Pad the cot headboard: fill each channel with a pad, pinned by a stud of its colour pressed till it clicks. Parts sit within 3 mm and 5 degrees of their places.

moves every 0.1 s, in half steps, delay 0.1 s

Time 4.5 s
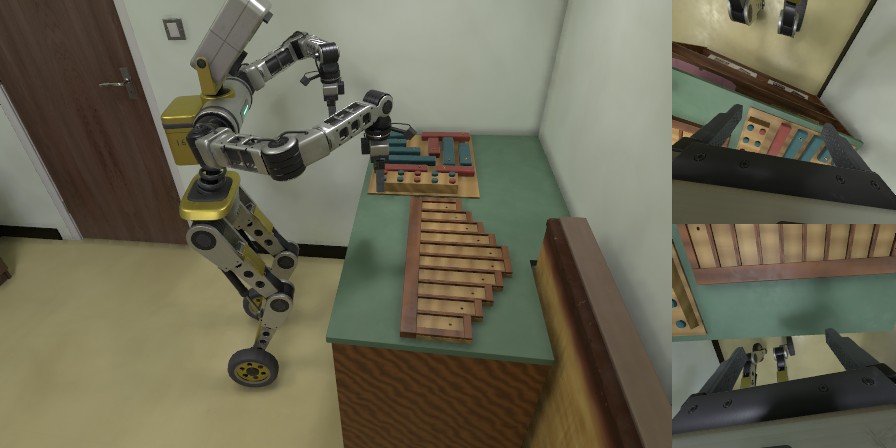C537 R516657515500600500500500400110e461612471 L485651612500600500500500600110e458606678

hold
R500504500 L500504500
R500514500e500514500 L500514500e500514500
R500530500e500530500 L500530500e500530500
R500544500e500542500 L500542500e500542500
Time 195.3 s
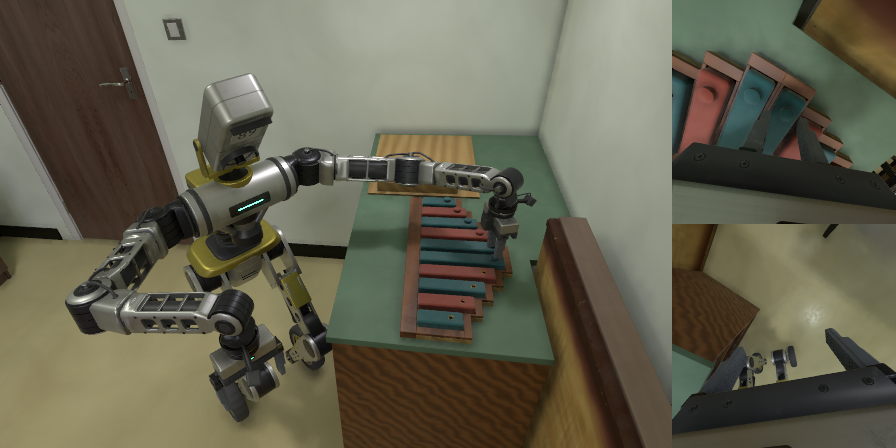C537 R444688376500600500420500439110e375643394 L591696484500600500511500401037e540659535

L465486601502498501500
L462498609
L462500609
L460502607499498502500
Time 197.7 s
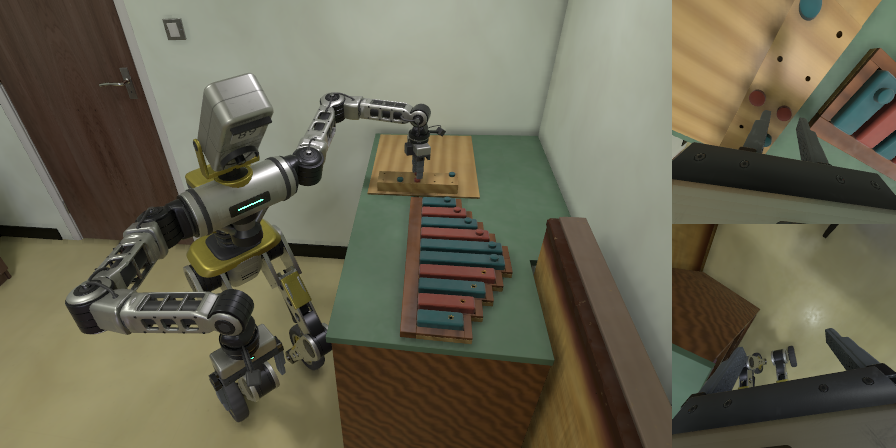C537 R444688376500600500420500439110e375642394 L555697585500600500516500401037e486639605

hold
hold
L501508498
L501518498
L500522500
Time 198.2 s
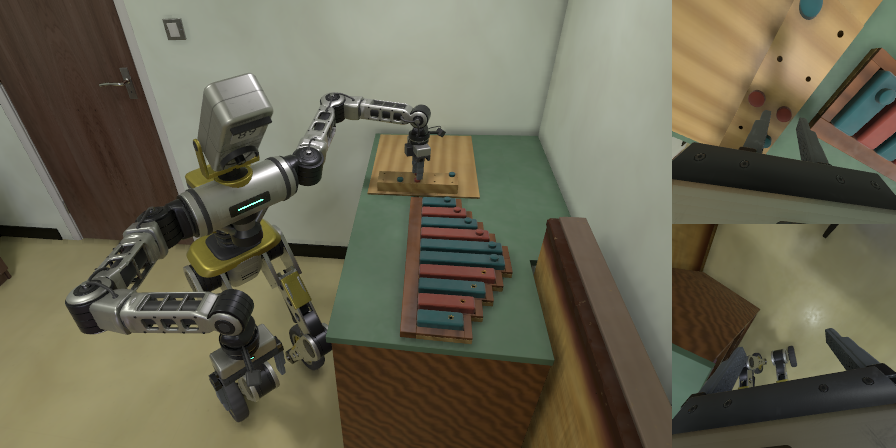C537 R444688376500600500420500439110e375642394 L555699585500600500516500401037e486639605

L500518500
L500512500
L500508500
L500504500
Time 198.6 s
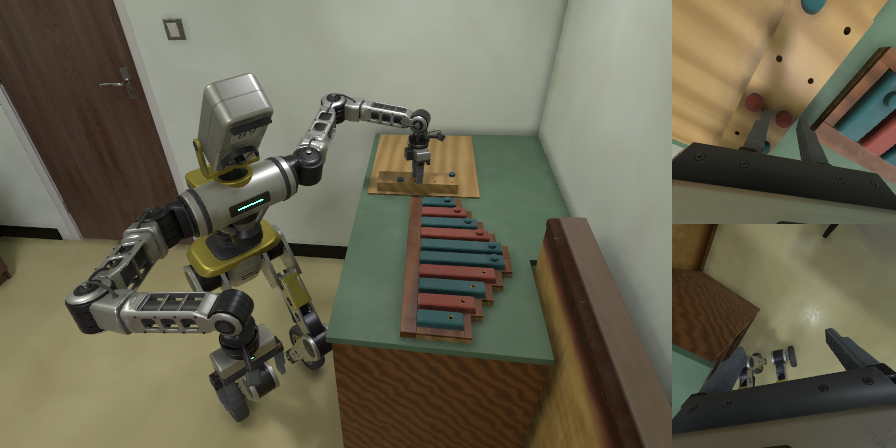C537 R444688376500600500420500439110e375642394 L555702585500600500516500401037e486639605

hold
hold
L500500500500500500463
hold
hold
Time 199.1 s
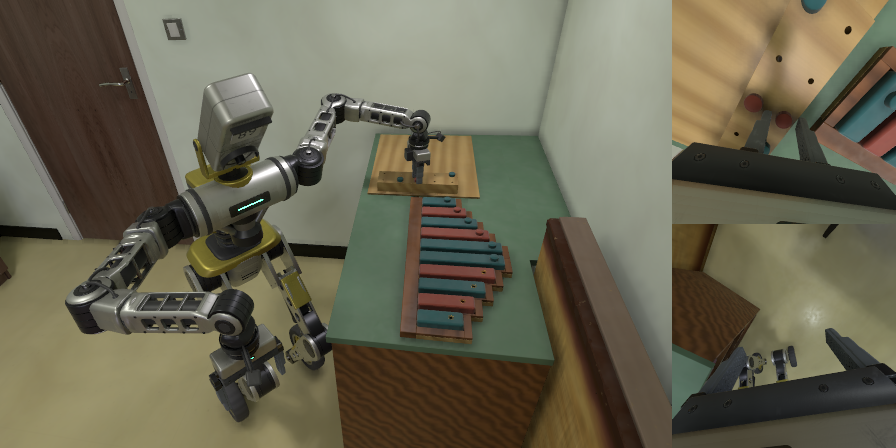C537 R444688376500600500420500439110e375642394 L555702585500600500516500401021e486639605

hold
L500492500
L500478500
L500460500
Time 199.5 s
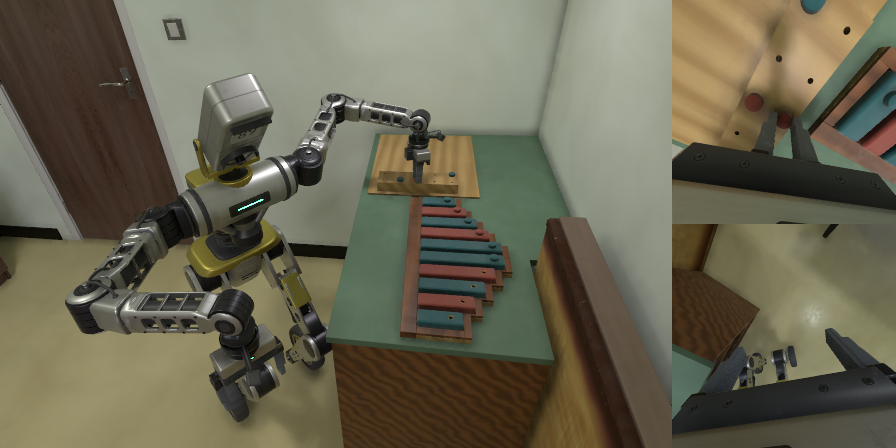C537 R444688376500600500420500439110e375642394 L555700585500600500516500401020e486639605

L500444500e498492499
L504440483e509492495
L512450451e526494490
L518468419
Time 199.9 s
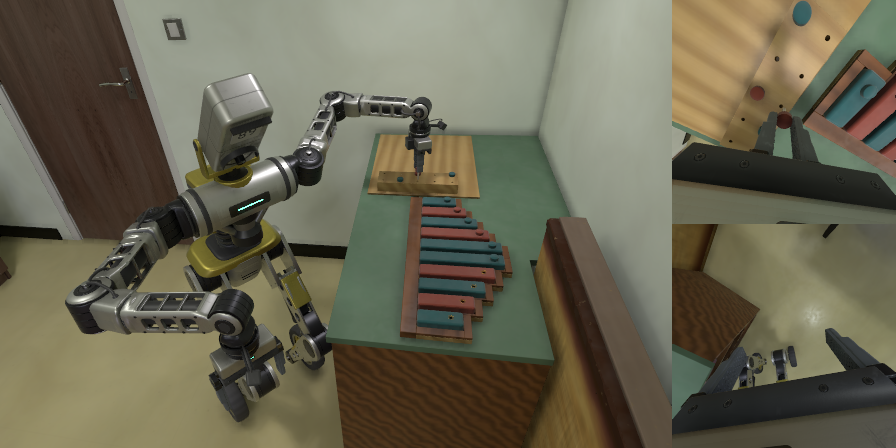C537 R444688376500600500420500439110e375643394 L556688581500600500516500401020e488637604

L522484401
L526496394
L525500391
L525502391e576522462
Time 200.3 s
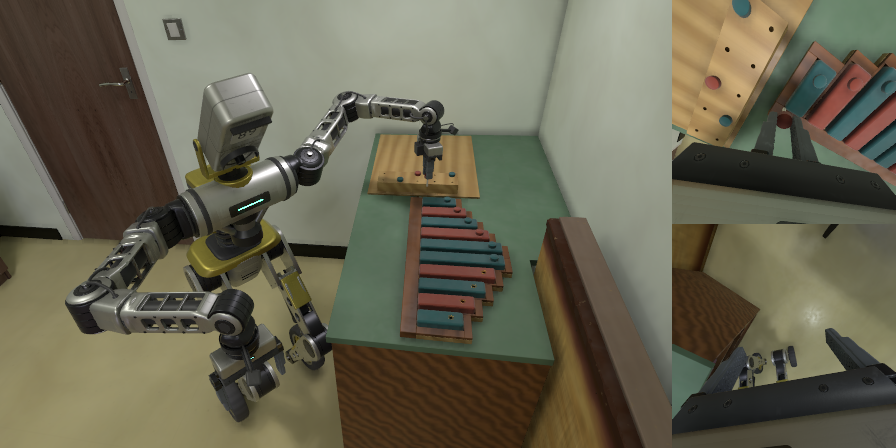C537 R444688376500600500420500439110e375642394 L561686559500600500516500401020e501637598

L525500391e578532456
L525500391
L525500391500498500500
L525502391
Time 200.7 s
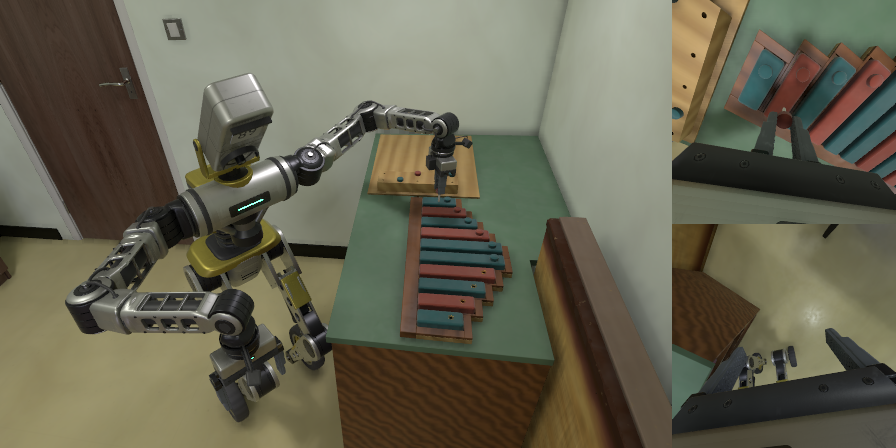C537 R444688376500600500420500439110e375642394 L567686535500600500517500401020e518645587

L527502392
L527500392
L525500391
L524500390e549542390
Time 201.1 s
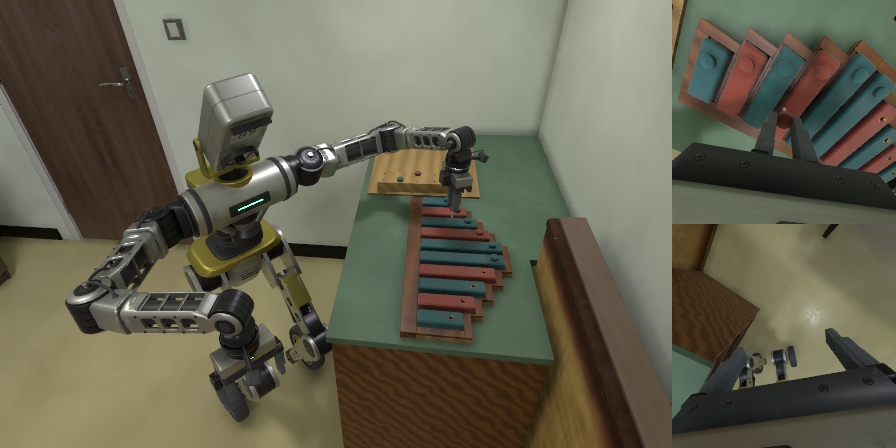C537 R444688376500600500420500439110e375642394 L572686512500600500517500401020e533657567

L525500391e538518394
L525500391e529494399
L525500391e523474400
Re500500500 L524502395e514468405
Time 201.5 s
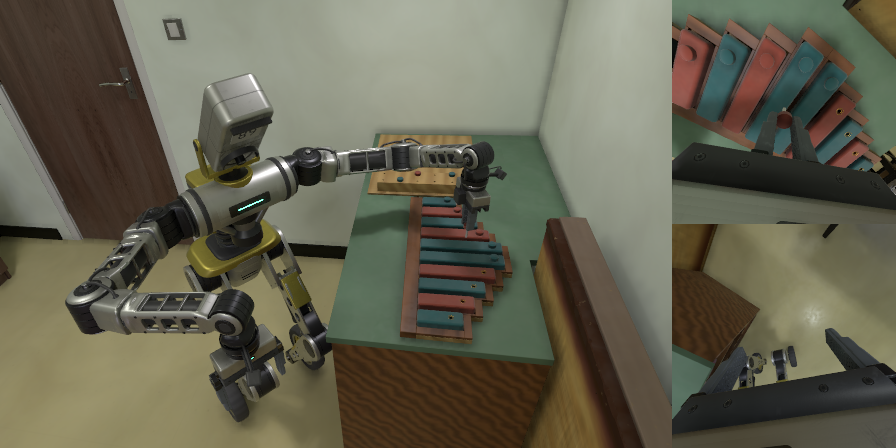C537 R444688376500600500420500439110e375642394 L577686489499600501517501401020e540657544

L524504403498500499500e507474407
L522508417
L518514432
L513520453
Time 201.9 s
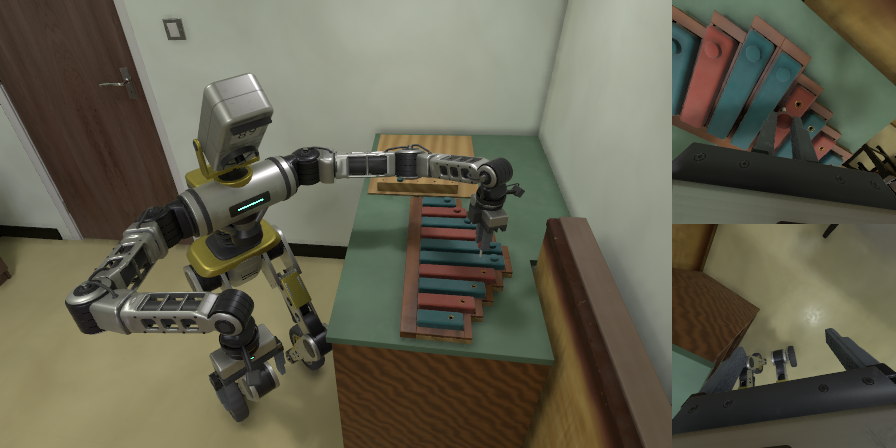C537 R444688376500600500420500439110e375642394 L581688471499600501517501401020e540653525

L507522472
L505518488
hold
L502504501
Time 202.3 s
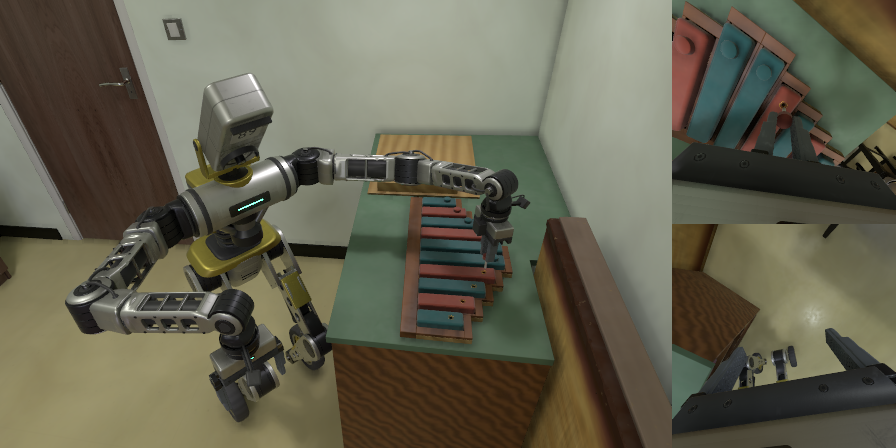C537 R444688376500600500420500439110e375642394 L582691467500600500517500401020e539654522

hold
hold
hold
L499508502
L499516502
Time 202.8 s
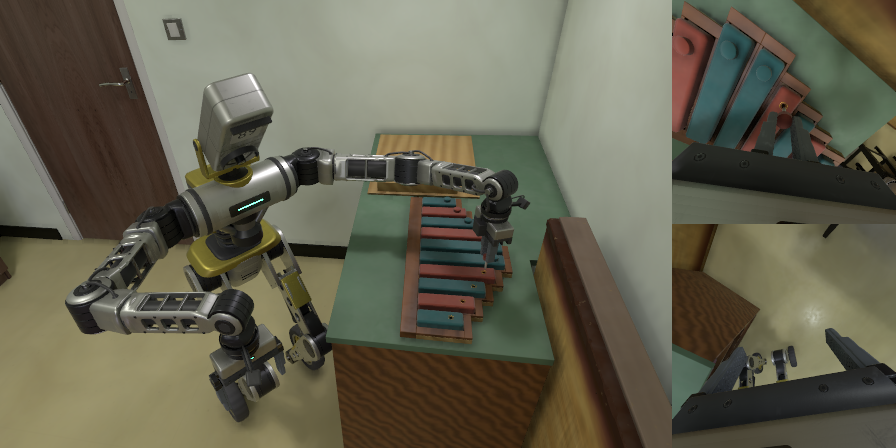C537 R444688376500600500420500439110e375642394 L582692467500600500517500401020e539654522

L499524502
L498524499
L498516499
hold
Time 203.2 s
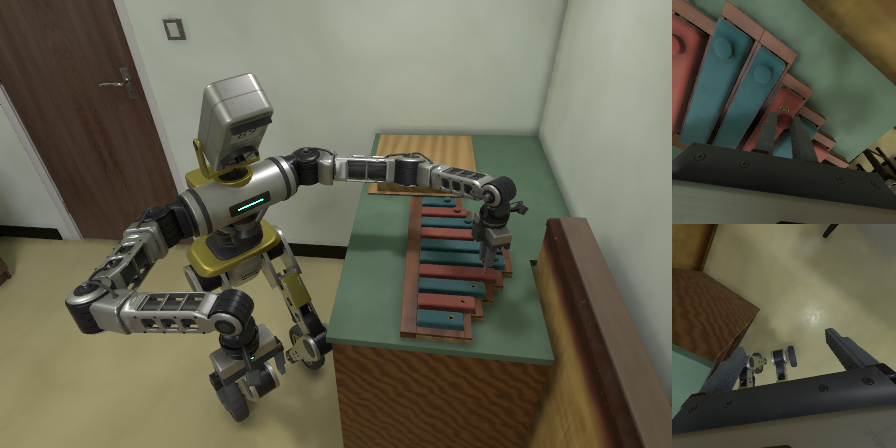C537 R444688376500600500420500439110e375642394 L582696467500600500517500401020e539656523

hold
hold
L500512500
L500526500
L502532501
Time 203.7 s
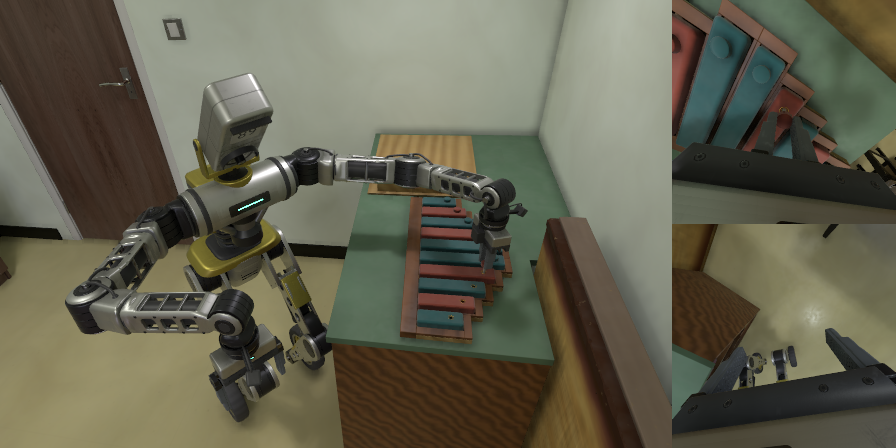C537 R444688376500600500420500439110e375642394 L582699467500600500517500401020e539658523

L502530501
L500524500
L500520500
L500520500
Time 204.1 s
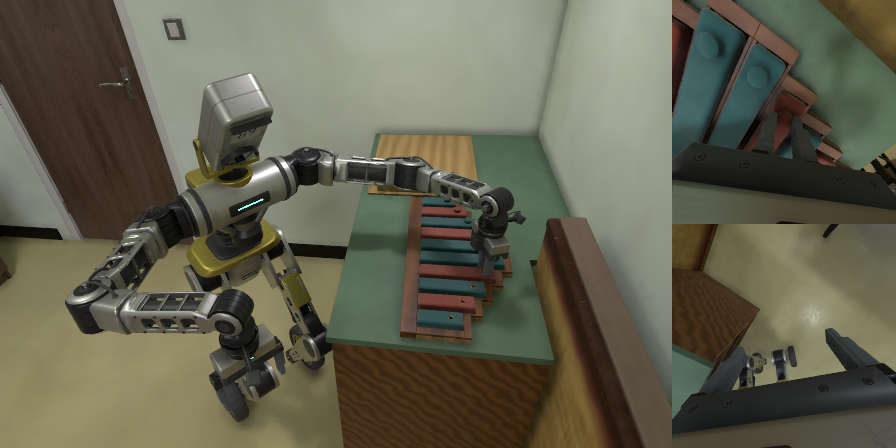C537 R444688377500600500420500439110e375642394 L582703467500600500517500401020e539659524

L500526500
hold
L499526502
hold
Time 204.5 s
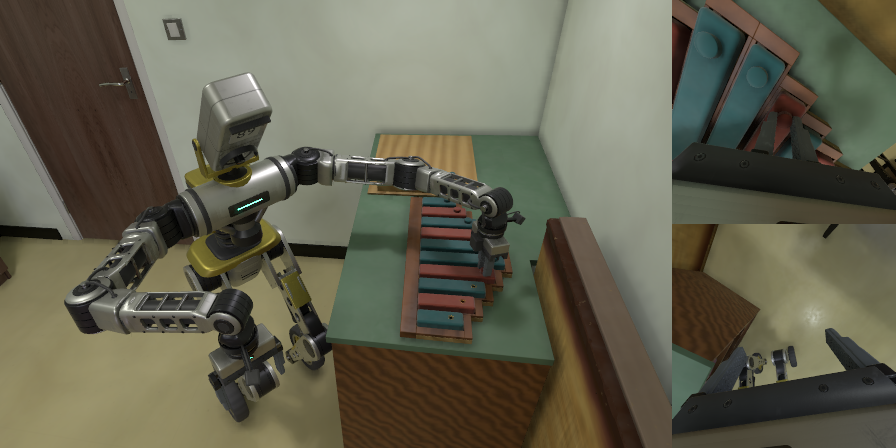C537 R444688377500600500420500439110e375642394 L582703467501600499517499402020e539660524

hold
L499510502
L499496502
L499494502
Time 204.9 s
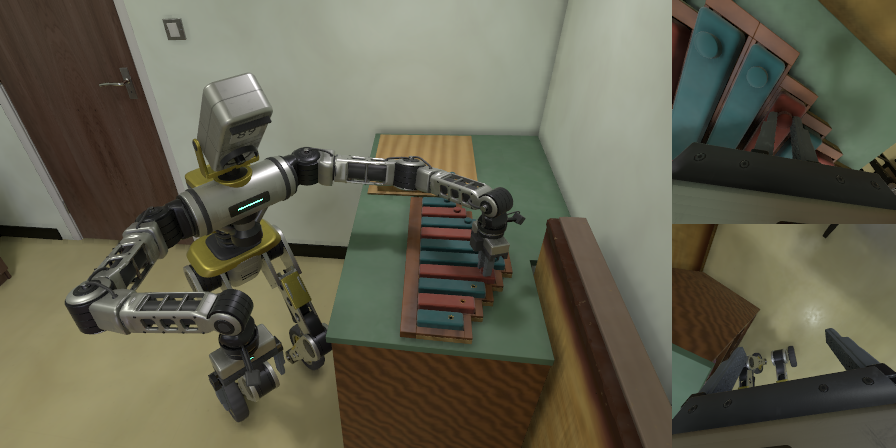C537 R444688376500600500420500439110e375643394 L582703467500600500517500402020e539660524

L499492502
hold
hold
L499492502500500500517
hold
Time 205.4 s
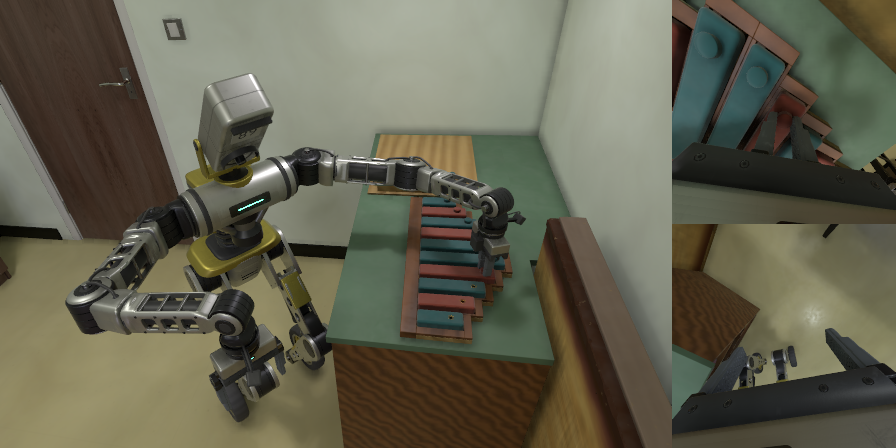C537 R444688376500600500420500439110e375642394 L582703467500600500517500401037e539659524

L500496500
hold
L500500500
L500486500
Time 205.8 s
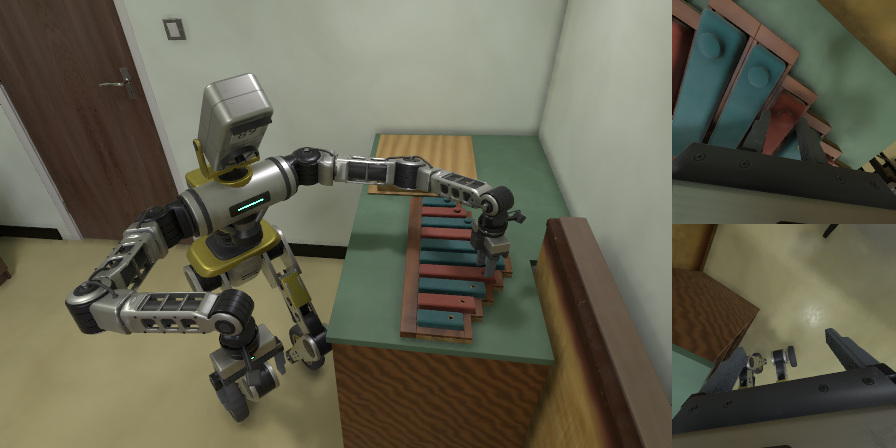C537 R444688376500600500420500439110e375642394 L582702467500600500517500401037e539659524

L501472506
L500458531
L503454562
L503468591500498500500
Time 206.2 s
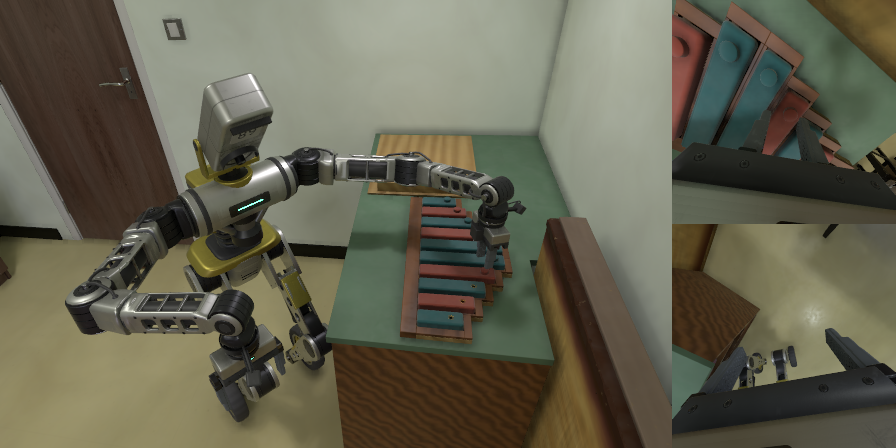C537 R444688376500600500420500439110e375642394 L583695474500600500517500402037e540657530

L503486606
L503498612502498501500
L505502613502496501500
L504500615
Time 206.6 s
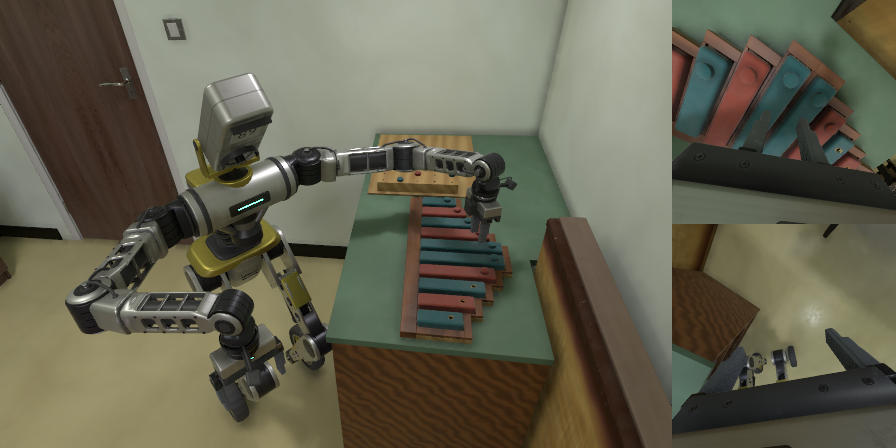C537 R444688376500600500420500439110e375643394 L583693497500600500519500402037e539657550

L504500615500498500500
L502500613500498500500
L503500612
L505500613502498501500
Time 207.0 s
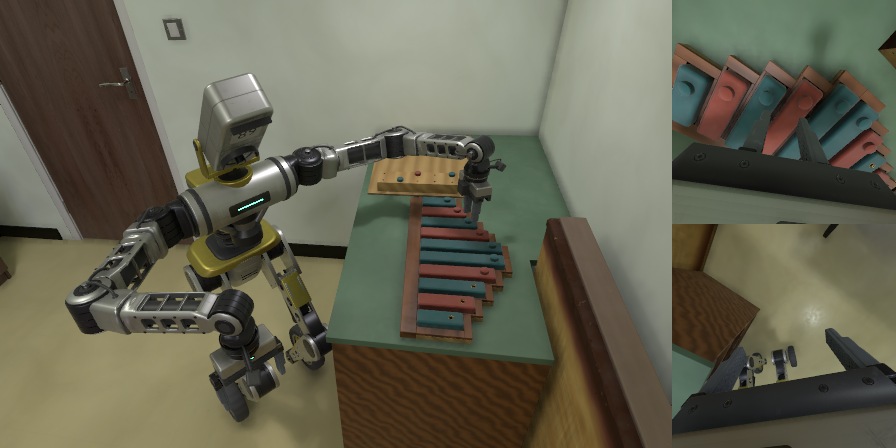C537 R444688376500600500420500439110e375643394 L584693521500600500521500402037e532654569

L505500613500496500500
L504500615
L504500615500498500500
L502500613502498501500
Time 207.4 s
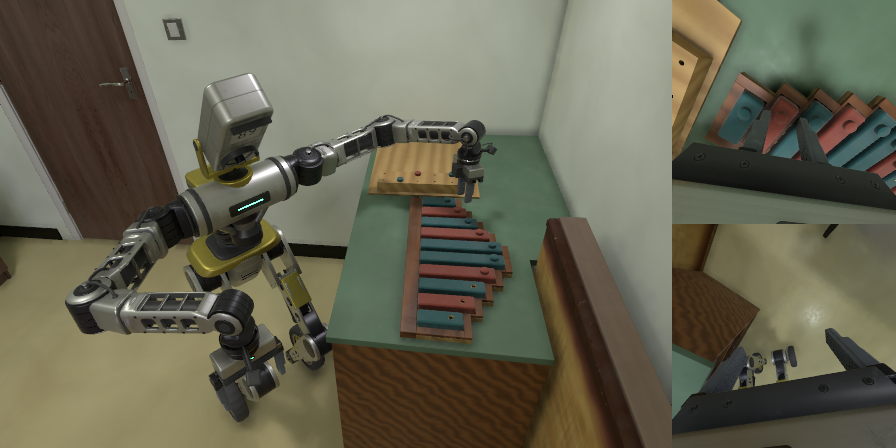C537 R444688376500600500420500439110e375643394 L585693546500600500522500403037e524650582

L505500613
L505500613500498500500e469492531
L503500612500496500500e474496525
L503502606e479496519
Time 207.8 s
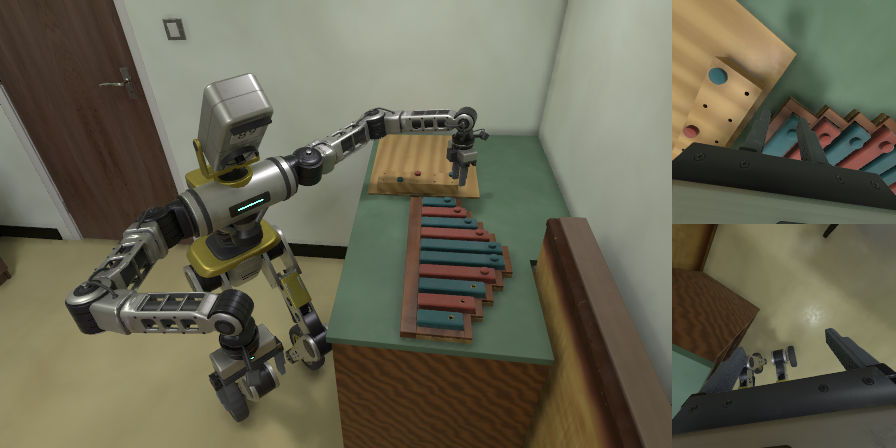C537 R444688376500600500420500439110e375643394 L586693570500600500524500403037e517648589

L504502599e484496513
L503508581500498500500e495498506
L502512564e497502503
L501516543
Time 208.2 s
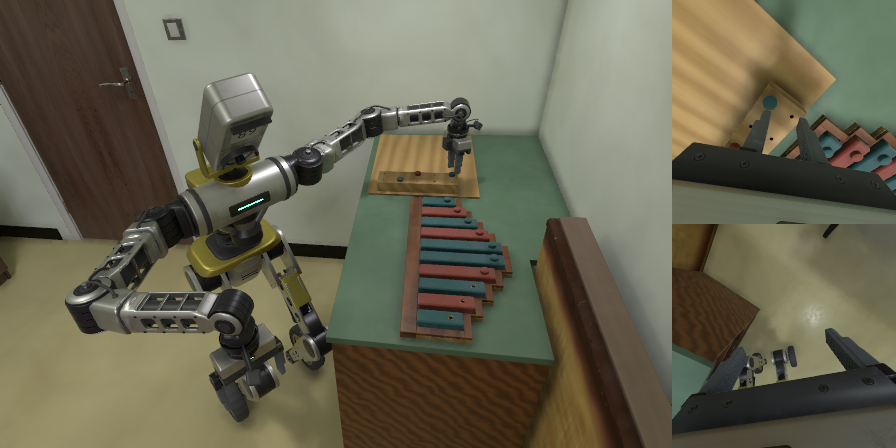C537 R444688376500600500420500439110e375643394 L587695587500600499525499403037e515648590

L501516524
L502510510
L500504503
hold
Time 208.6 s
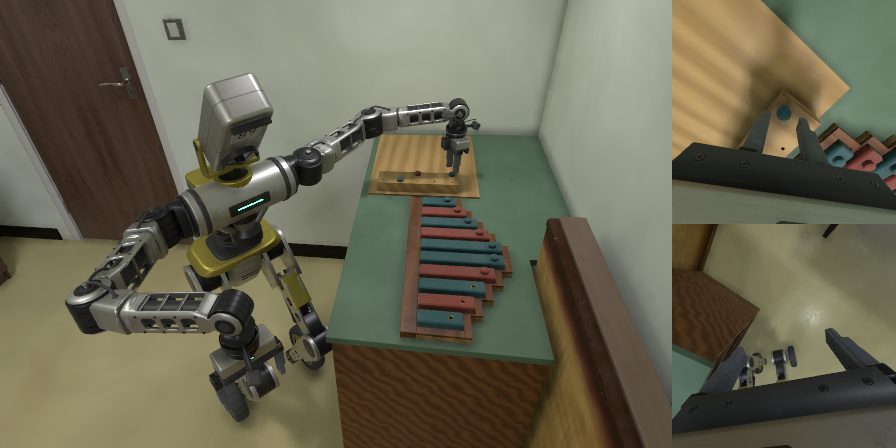C537 R444688376500600500420500439110e375643394 L587697591500600500525500403037e515648590

L500502500
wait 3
L501508498
L501516498501500498500
L500520500
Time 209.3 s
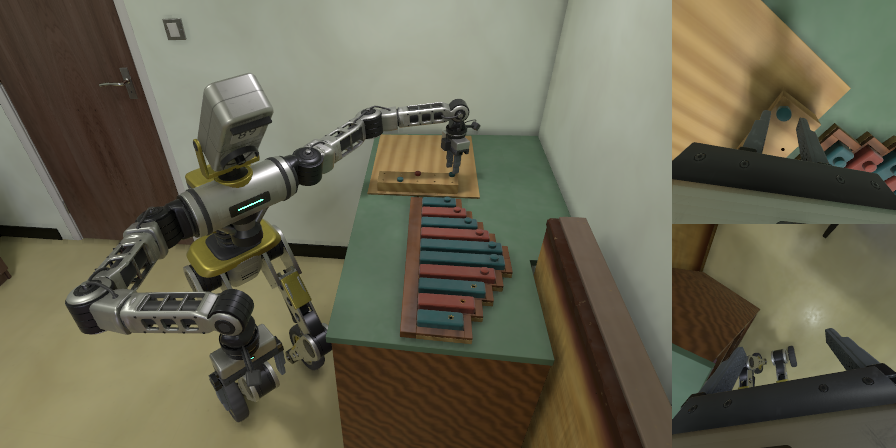C537 R444688376500600500420500439110e375643394 L587698591500600500526500403037e515648590

L499518502
L500514500
L501510498
hold
